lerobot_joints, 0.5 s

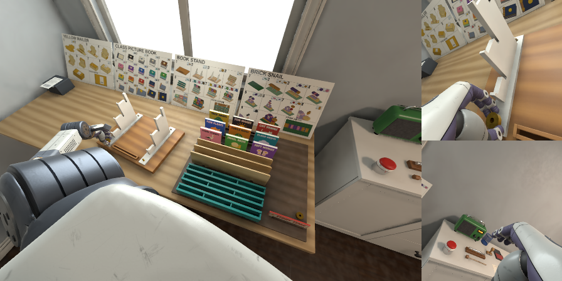R joints -28 64 30 130 36 -43 37, 501 -406 377, 53 0 -85, 85 0 53, 96, tips 15 -12 123, 21 106 124, 4 106 125, -13 107 122, -28 104 102. L joints -33 48 38 61 59 -36 2, 226 793 51, -1 -1 -100, -64 -77 1, 19, tips 17 -30 124, 23 -64 125, 6 -65 125, -9 -41 57, -21 -41 52. Torso joints 806. Base. Head 37 52. Camera 110 44 750, 49 36 -79, 60 -80 0
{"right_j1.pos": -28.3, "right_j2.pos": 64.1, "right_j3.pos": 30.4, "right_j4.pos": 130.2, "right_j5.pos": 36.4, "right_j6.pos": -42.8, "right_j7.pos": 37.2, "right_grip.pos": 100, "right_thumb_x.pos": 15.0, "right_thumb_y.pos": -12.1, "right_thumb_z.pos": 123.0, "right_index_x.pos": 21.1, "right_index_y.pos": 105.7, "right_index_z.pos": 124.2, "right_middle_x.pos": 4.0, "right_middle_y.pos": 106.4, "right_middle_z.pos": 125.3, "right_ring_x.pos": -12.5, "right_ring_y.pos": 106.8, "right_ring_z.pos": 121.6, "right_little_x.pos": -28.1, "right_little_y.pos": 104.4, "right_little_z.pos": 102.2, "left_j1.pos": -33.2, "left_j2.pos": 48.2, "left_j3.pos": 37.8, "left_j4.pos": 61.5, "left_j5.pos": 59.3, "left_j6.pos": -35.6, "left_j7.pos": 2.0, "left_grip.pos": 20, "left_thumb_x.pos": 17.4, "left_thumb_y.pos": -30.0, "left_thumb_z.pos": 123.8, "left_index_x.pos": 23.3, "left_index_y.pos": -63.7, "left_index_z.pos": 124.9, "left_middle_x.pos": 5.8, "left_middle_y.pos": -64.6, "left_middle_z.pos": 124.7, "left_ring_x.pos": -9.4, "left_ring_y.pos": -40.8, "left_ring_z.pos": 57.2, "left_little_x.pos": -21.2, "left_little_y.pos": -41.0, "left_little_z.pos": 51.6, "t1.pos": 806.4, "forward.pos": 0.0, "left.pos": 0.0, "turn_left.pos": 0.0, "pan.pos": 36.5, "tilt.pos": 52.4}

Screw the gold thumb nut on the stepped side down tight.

{"right_j1.pos": -28.3, "right_j2.pos": 64.2, "right_j3.pos": 30.4, "right_j4.pos": 130.2, "right_j5.pos": 36.5, "right_j6.pos": -42.9, "right_j7.pos": 37.2, "right_grip.pos": 100, "right_thumb_x.pos": 14.9, "right_thumb_y.pos": -12.0, "right_thumb_z.pos": 123.1, "right_index_x.pos": 21.1, "right_index_y.pos": 105.6, "right_index_z.pos": 124.2, "right_middle_x.pos": 3.9, "right_middle_y.pos": 106.3, "right_middle_z.pos": 125.3, "right_ring_x.pos": -12.6, "right_ring_y.pos": 106.7, "right_ring_z.pos": 121.6, "right_little_x.pos": -28.1, "right_little_y.pos": 104.4, "right_little_z.pos": 102.2, "left_j1.pos": -27.4, "left_j2.pos": 44.1, "left_j3.pos": 38.7, "left_j4.pos": 67.3, "left_j5.pos": 27.8, "left_j6.pos": -47.1, "left_j7.pos": 41.8, "left_grip.pos": 25, "left_thumb_x.pos": 17.6, "left_thumb_y.pos": -28.3, "left_thumb_z.pos": 123.9, "left_index_x.pos": 23.4, "left_index_y.pos": -66.7, "left_index_z.pos": 125.0, "left_middle_x.pos": 5.8, "left_middle_y.pos": -67.5, "left_middle_z.pos": 124.8, "left_ring_x.pos": -9.5, "left_ring_y.pos": -40.4, "left_ring_z.pos": 58.0, "left_little_x.pos": -21.2, "left_little_y.pos": -40.4, "left_little_z.pos": 53.0, "t1.pos": 805.7, "forward.pos": 0.0, "left.pos": 0.2, "turn_left.pos": 0.0, "pan.pos": 36.5, "tilt.pos": 52.4}
